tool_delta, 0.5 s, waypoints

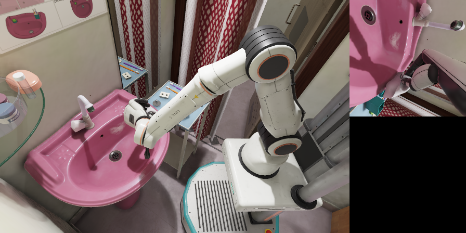R -84 697 614, 37 52 77, -92 10 37, 0, tips 20 54 177, 26 73 179, 5 69 176, -18 69 173, -39 72 155. Base. Camera 1572, 5 75 65, 100 -7 0

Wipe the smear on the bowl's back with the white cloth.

R536519467472466458501t505536485i502478491m501494497r500500500 B500500500
